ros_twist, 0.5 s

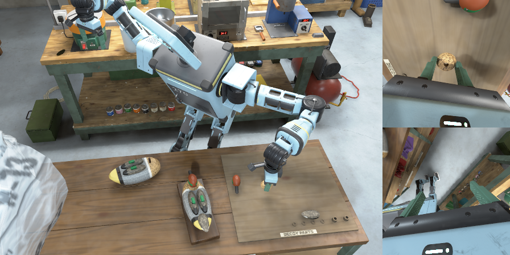R 308 -392 444, 0 0 -100, 0 -100 0, 110. L 317 551 78, 0 0 -100, -90 -43 0, 45. Base. Camera 1078 695 1221, -55 -39 -74, -56 83 -1

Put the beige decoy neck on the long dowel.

right_twist: {linear: {x: 0.000, y: 0.000, z: 0.000}, angular: {x: 0.00, y: 0.00, z: 0.00}}
right_gripper: {position: 0.110}
left_twist: {linear: {x: 0.035, y: -0.165, z: 0.021}, angular: {x: 0.00, y: 0.01, z: -0.70}}
left_gripper: {position: 0.043}
cmd_vel: {linear: {x: 0.000, y: 0.000}, angular: {z: 0.000}}
